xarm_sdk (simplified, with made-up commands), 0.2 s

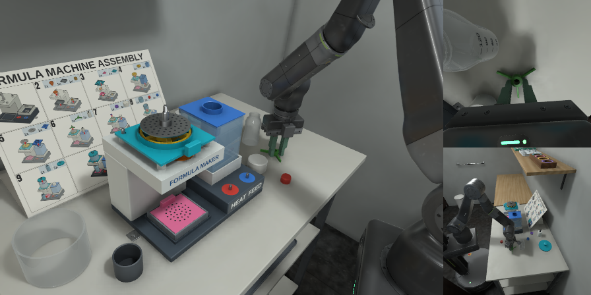R 455 -269 15, 0 0 -100, -72 -69 0, 23. Base. Camera 286 524 516, 34 -77 -54, -88 -46 9
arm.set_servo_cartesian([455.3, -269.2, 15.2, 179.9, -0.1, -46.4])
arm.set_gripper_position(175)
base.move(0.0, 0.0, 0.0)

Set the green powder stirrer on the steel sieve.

arm.set_servo_cartesian([456.4, -264.7, 38.3, 179.9, -0.1, -46.4])
arm.set_gripper_position(91)
base.move(-0.1, 0.1, 0.0)
